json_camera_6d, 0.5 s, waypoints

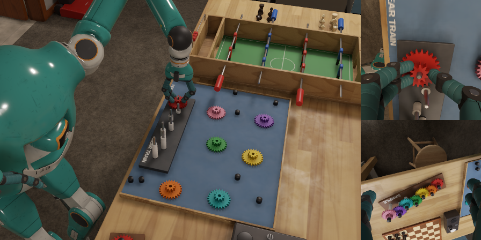R -333 187 814, 26 61 75, 37 -78 51, 126, tips 0 -75 146, 12 74 147, -12 74 147. L -6 -74 1366, -2 71 70, 97 20 -17, 19, tips 0 19 146, 12 -18 147, -12 -18 147. Base. Camera 952, 0 -72 -70
{"right": {"position": [-0.333, 0.187, 0.814], "rotation": [-0.895, -0.141, 0.424, 0.365, -0.777, 0.513], "gripper": 0.126, "thumb": [0.000, -0.075, 0.146], "index": [0.012, 0.074, 0.147], "middle": [-0.012, 0.074, 0.147]}, "left": {"position": [-0.006, -0.074, 1.366], "rotation": [0.256, -0.673, 0.694, 0.966, 0.197, -0.166], "gripper": 0.019, "thumb": [0.000, 0.019, 0.146], "index": [0.012, -0.018, 0.147], "middle": [-0.012, -0.018, 0.147]}, "base": [0.000, 0.000, 0.000]}

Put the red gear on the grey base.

{"right": {"position": [-0.333, 0.187, 0.814], "rotation": [-0.895, -0.141, 0.424, 0.365, -0.777, 0.513], "gripper": 0.126, "thumb": [0.000, -0.075, 0.146], "index": [0.012, 0.074, 0.147], "middle": [-0.012, 0.074, 0.147]}, "left": {"position": [-0.006, -0.073, 1.367], "rotation": [0.256, -0.673, 0.694, 0.966, 0.196, -0.167], "gripper": 0.028, "thumb": [0.000, 0.023, 0.146], "index": [0.012, -0.023, 0.147], "middle": [-0.012, -0.023, 0.147]}, "base": [0.000, 0.000, 0.000]}
